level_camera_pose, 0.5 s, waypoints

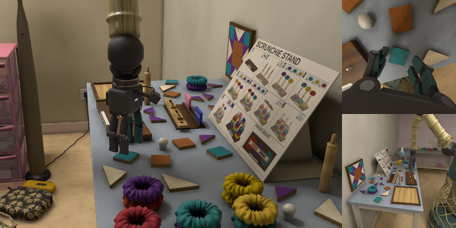R -101 424 898, 0 100 1, -41 1 -91, 61. Base. Camera 474, 1 36 93, 100 -3 0
R475606475500600501459501409061 B500500500

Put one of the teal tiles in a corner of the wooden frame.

R475613475500600500460500409061
